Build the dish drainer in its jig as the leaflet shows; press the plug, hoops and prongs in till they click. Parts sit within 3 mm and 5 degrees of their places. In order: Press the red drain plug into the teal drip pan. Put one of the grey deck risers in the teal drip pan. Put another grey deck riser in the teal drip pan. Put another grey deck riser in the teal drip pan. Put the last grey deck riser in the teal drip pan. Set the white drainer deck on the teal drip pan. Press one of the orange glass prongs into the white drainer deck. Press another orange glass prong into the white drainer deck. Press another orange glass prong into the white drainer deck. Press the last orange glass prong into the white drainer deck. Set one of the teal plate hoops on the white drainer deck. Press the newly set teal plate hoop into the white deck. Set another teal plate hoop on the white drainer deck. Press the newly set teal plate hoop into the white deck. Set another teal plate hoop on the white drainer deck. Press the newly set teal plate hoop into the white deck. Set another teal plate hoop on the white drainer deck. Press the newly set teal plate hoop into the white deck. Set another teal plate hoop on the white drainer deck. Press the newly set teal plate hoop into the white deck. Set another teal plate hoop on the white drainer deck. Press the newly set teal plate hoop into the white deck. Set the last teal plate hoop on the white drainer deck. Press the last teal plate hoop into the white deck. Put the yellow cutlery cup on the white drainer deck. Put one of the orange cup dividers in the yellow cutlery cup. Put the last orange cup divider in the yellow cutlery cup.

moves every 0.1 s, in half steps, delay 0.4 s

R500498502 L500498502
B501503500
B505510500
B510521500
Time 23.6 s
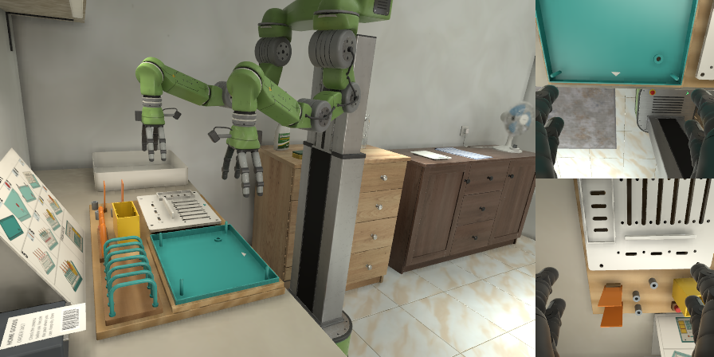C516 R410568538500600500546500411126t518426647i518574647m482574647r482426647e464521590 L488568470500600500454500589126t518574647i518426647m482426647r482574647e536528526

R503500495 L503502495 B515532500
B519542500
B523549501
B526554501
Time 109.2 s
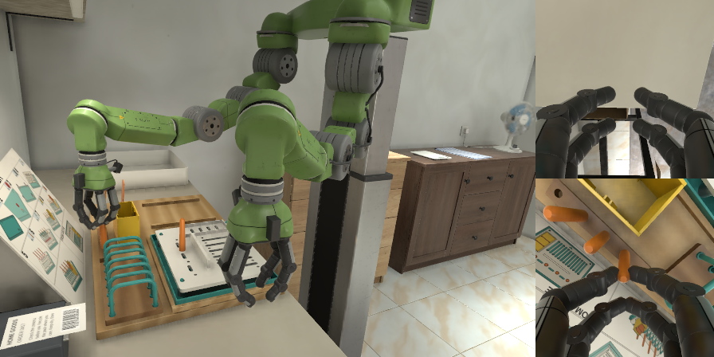C516 R400595454500600500595500469005t518489645i518510646m482505645r482496646e456537509 L502579370500600500589500545017t518516646i518483647m482483647r482517647e535539437

R505472503
R511444502
R529424493
R552424484
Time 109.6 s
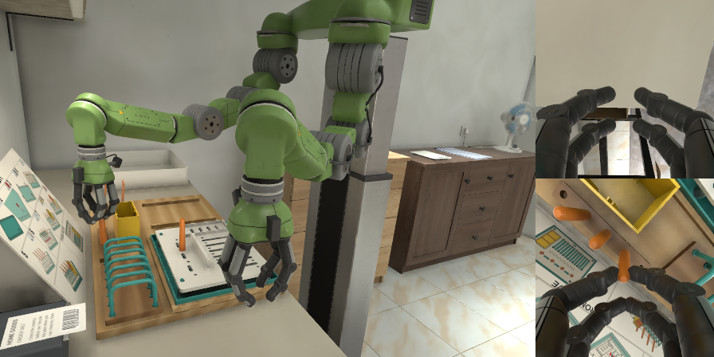C516 R400592454500600500595500469005t518489645i518510646m482505645r482496646e455536508 L502579370500600500589500545017t518516646i518483647m482483647r482517647e535539437

R579442475
R596470470
R606492466
R605500464
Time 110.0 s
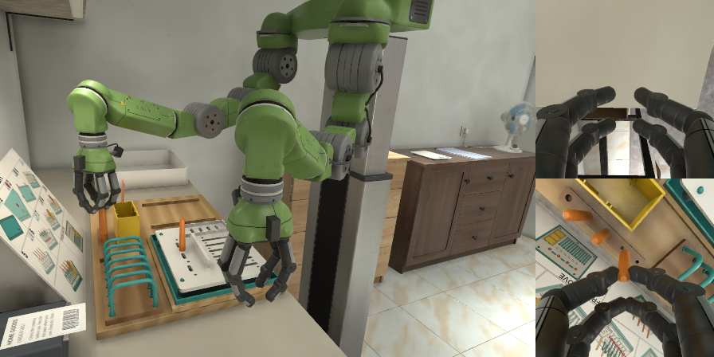C516 R404581453499600499595500469005t518489645i518510646m482505645r482496646e458534508 L502579370500600500589500545017t518516646i518483647m482483647r482517647e535539437

R608504466
R606504466
R606504466
R604504467
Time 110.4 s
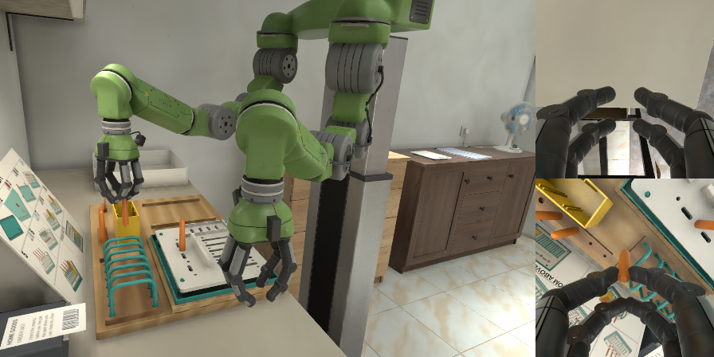C516 R420575447499600499595501469005t518489645i518510646m482505645r482496646e466536506 L502579370500600500589500545017t518516646i518483647m482483647r482517647e535539437

R600512468
R586522472
R554532484
R524536496500500500500
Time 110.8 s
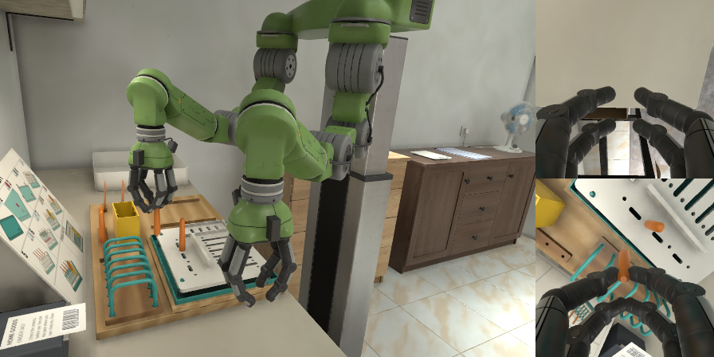C516 R445576439499600500595501469005t518489645i518510646m482505645r482496646e480540504 L502579370500600500589500545017t518516646i518483647m482483647r482517647e535539437

R505526503
hold
hold
hold
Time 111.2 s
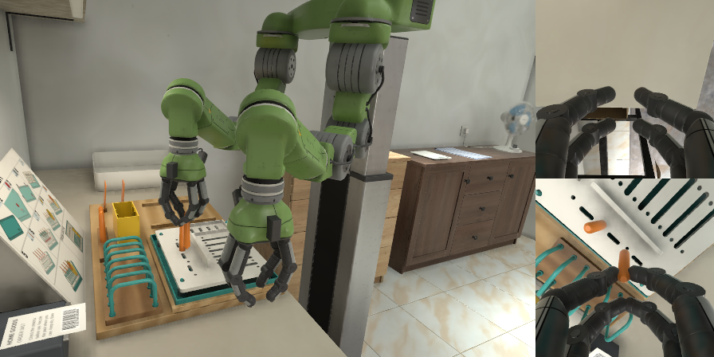C516 R459581434499600500595501469005t518489645i518510646m482505645r482496646e485543502 L502579370500600500589500545017t518516646i518483647m482483647r482517647e535539437

R502508502
R500518502
R500522502
R499518504
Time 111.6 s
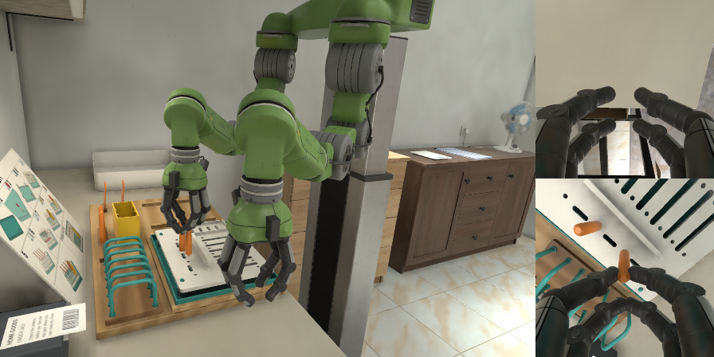C516 R460584434499600500595501469005t518489645i518510646m482505645r482496646e486545503 L502579371500600500589500545017t518516646i518483647m482483647r482517647e535539437

hold
hold
R502498502
hold
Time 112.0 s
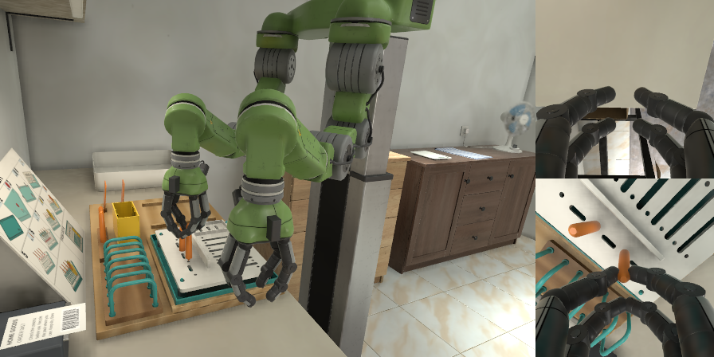C516 R460588433499600500595501469005t518489645i518510646m482505645r482496646e486547503 L502579370500600500589500545017t518516646i518483647m482483647r482517647e535539437

R500500502
R501506504
R501512504
R501518504
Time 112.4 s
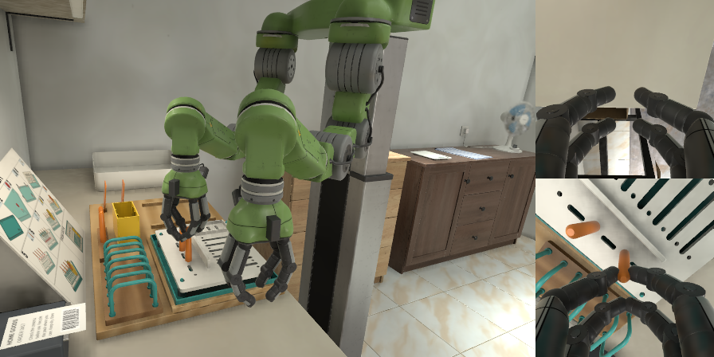C516 R460589433499600500595501469005t518489645i518510646m482505645r482496646e486548503 L502579370500600500589500545017t518516646i518483647m482483647r482517647e535539437

R501522504
R501522506
R501518506
R501504506 L498500500
